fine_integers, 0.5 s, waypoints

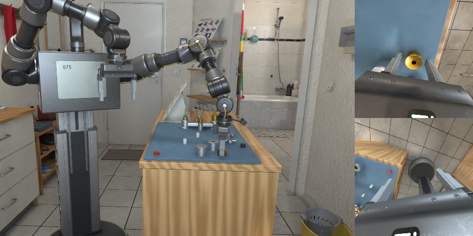R 453 61 1144, 0 0 -100, 0 -100 0, 110. L 529 507 894, 0 0 -100, 75 -66 0, 61. Base. Camera 1456 -258 1292, -85 49 -21, 49 87 3
45284,6120,114382,31408,6,-10,11000,52876,50711,89450,28599,12967,-82,6141,0,0,0

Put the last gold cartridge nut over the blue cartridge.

45244,6107,114398,31413,5,-6,11000,52835,50634,89146,28591,12962,-48,2141,2,-4,4
